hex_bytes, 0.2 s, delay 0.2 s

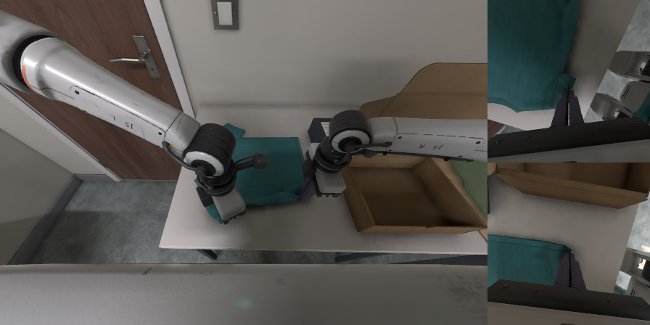R 192 468 213, 0 100 -2, -2 -2 -100, 3. L -47 442 149, 0 100 -2, 48 -2 -88, 4. Base. Head 0 54. Camera 491, 0 81 58, 100 0 0

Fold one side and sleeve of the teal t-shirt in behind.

8007C87C57828047E4FFF8497637527BE7DB91BF44800800800800800
